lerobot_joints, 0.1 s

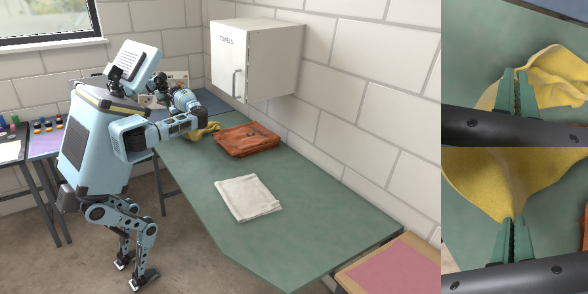R joints 117 10 -83 92 -98 98 3, 498 12 154, 13 -4 -99, 97 -21 13, 3. L joints 104 42 -61 102 -103 104 132, 543 224 174, 15 -4 -99, 96 -21 16, 4. Torso joints 393. Base. Camera -405 -1312 950, 58 63 -52, 73 -68 -1
{"right_j1.pos": 117.3, "right_j2.pos": 9.6, "right_j3.pos": -83.1, "right_j4.pos": 91.6, "right_j5.pos": -98.0, "right_j6.pos": 98.0, "right_j7.pos": 3.5, "right_grip.pos": 3, "left_j1.pos": 103.6, "left_j2.pos": 42.1, "left_j3.pos": -60.9, "left_j4.pos": 102.2, "left_j5.pos": -102.7, "left_j6.pos": 104.0, "left_j7.pos": 131.9, "left_grip.pos": 4, "t1.pos": 393.0, "forward.pos": 0.0, "left.pos": 0.0, "turn_left.pos": 0.0}

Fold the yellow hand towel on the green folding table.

{"right_j1.pos": 115.2, "right_j2.pos": 9.4, "right_j3.pos": -83.5, "right_j4.pos": 90.6, "right_j5.pos": -98.3, "right_j6.pos": 97.4, "right_j7.pos": 2.7, "right_grip.pos": 0, "left_j1.pos": 100.7, "left_j2.pos": 41.1, "left_j3.pos": -59.7, "left_j4.pos": 100.7, "left_j5.pos": -103.8, "left_j6.pos": 104.7, "left_j7.pos": 130.8, "left_grip.pos": 2, "t1.pos": 417.2, "forward.pos": 0.0, "left.pos": 0.0, "turn_left.pos": 0.0}
